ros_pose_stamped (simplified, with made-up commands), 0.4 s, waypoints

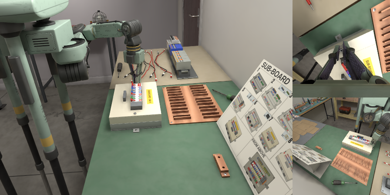R 467 143 81, -1 0 -100, 90 -45 -1, 9. Base. Camera 521 -891 527, -1 88 -47, 100 -2 -6
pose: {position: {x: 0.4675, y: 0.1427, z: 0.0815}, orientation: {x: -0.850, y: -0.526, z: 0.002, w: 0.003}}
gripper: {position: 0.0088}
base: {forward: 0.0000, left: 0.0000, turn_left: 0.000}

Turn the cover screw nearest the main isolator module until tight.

pose: {position: {x: 0.4715, y: 0.1377, z: 0.0814}, orientation: {x: -0.994, y: -0.107, z: 0.003, w: -0.001}}
gripper: {position: 0.0005}
base: {forward: -0.0002, left: 0.0000, turn_left: 0.000}
